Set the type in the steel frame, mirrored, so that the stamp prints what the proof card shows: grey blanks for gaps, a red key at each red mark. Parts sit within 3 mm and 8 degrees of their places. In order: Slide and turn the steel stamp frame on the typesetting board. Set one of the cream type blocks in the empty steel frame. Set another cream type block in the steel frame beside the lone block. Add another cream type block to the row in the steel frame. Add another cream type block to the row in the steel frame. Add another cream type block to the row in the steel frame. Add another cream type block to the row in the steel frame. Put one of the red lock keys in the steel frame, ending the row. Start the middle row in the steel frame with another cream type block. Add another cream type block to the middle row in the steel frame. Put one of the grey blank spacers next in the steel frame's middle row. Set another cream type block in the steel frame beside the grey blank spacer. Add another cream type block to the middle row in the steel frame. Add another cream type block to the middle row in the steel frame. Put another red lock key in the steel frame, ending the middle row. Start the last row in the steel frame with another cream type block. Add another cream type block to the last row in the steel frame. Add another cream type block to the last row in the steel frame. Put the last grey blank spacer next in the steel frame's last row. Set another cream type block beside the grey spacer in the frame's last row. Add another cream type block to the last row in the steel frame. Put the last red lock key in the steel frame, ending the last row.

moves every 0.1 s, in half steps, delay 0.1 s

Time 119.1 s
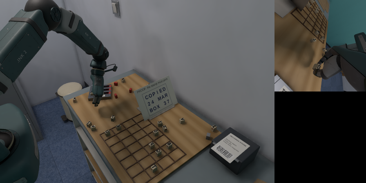C535 R439648440467594505509508401009t515528624i515561625m506544572e427536405

R501528498499504497500
R501514498
hold
hold
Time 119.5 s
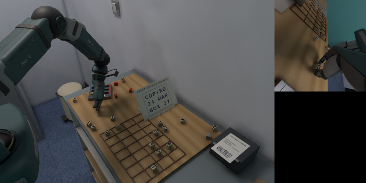C535 R439653440469595504507507400009t515528624i515561625m506544572e427539406

hold
Rt500501500i500499500
Rt501500500i500499500
Rt500498500i500502500
Rt500496500i500504500
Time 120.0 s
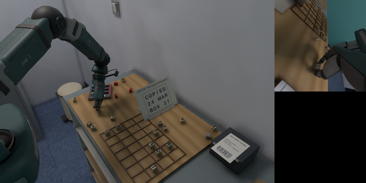C535 R439653440469595505507507400010t515528624i515561625m506544572e427539406

hold
Rt500499500i500505500m500500501
hold
Rm500500502
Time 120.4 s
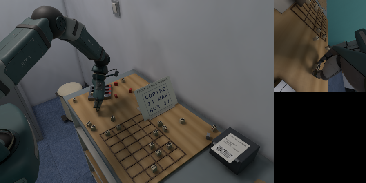C535 R439653440469595505507507400015t515525624i516566625m506544572e427539406

hold
hold
R500484500
R501468498503496502500
R502466497519478512500
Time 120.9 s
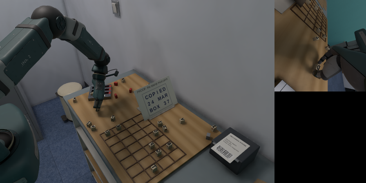C535 R439651441468595505507507401015t515525624i516567625m507544574e427536405

R504474493534456521500
R503482488545438526500
R502488482548426525500
R497492482550416522500
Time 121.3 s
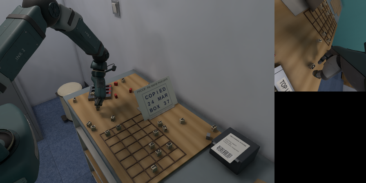C535 R439646439451586514536534413015t515525624i516567625m507544574e428523398

R498494485550410515500
R497496489547408508500
R496496491544408502500
R496498495539406494500
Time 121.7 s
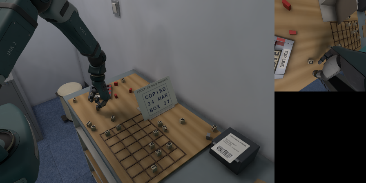C535 R438644436437577505572561467015t515525624i516567625m507544574e427513391

R496498500535406489500
R495498504534406483500
R494496506531404477500
R493496507529404473500
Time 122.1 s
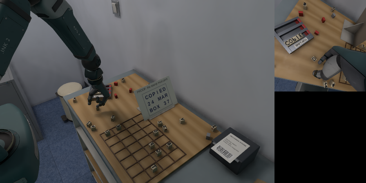C535 R438644435451585483574551543015t515525624i516567625m507544574e425509387

R492496509525406468500
R492498514522408464500
R492498516521412459500
R492500516519418458500
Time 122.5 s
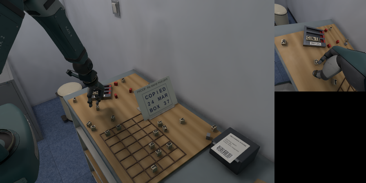C535 R438644437484596476544528585015t515525624i516568625m507544574e422506386

R493502515517426458500
R495506511512440462500
R496510510510452469500
R495510504508466476500
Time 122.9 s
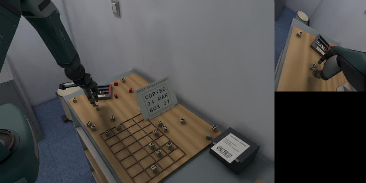C535 R439645440521597488503512599015t515525624i516568625m507544574e420508388

R497508501505478484500
R498506499503490492500
hold
hold
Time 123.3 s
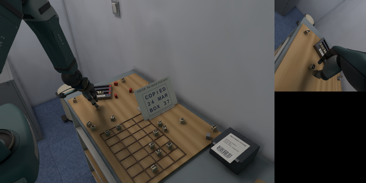C535 R438646441532595495490509599015t515525624i516568625m507544574e419509390

R500500500500500500500
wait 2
R500514500499496497500
R500526500500494496500
R501530503
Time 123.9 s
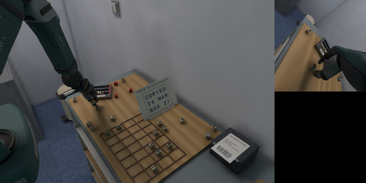C535 R439649441533594496488509599015t515525624i516568625m507544574e420511391

R500526500501498498500
R500516500
hold
R500500500
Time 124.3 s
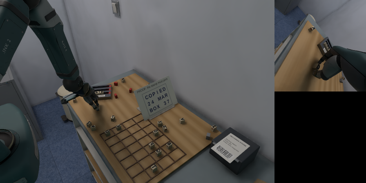C535 R439652441534594496487509599015t515525624i516568625m507544574e421514394

hold
Rt500505500i500496500
hold
Rt500505500i500495500
Rt500504500i500495500
Rt500504500i500495500
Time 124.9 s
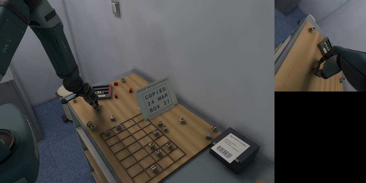C535 R439652441534594496487509599009t515530624i516564626m507544574e421514394

Rt500501499i500498499
Rt500501499m500500499
Rm500500498
Ri500499500
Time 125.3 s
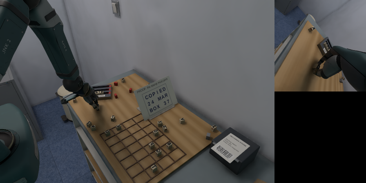C535 R439652441534594496487509599009t515530624i515563625m507544574e421514394

hold
hold
R500480500
R502462508497502501500t500502500
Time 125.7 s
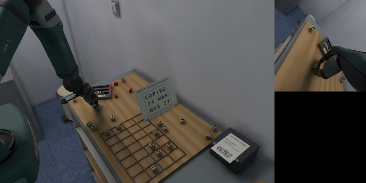C535 R439651441534594496487509599009t515530624i515563626m507544572e420513393

R511452540494504506500m500500499
R522456575490506508500
R530472599487506509500i500498499
R530488603487506509500
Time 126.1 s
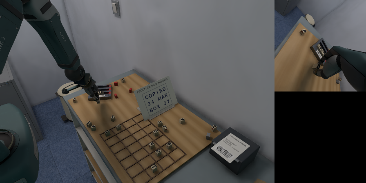C535 R442643451530595491489513599008t515530624i515563626m507544571e420511391

R523498588490506508500
R517500567494504506500
R511504542
R508506524
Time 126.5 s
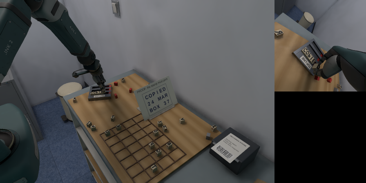C535 R446643468525595483492519598008t515530624i515563625m507544571e421518397

R505504510
hold
hold
R500500500
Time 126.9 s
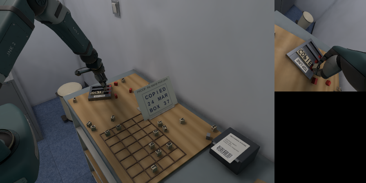C535 R447644470525595484492519598008t515530624i515563625m507544571e422519397

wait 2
R500508500496502502500
R498514499491502504500
R497516501491500504500
R494514501493498503500
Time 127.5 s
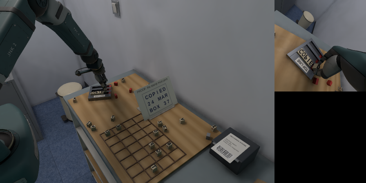C535 R447646470523595480492523597008t515530624i515563625m507544571e422521399

R496510500
R496506500
R499504502
R499504502
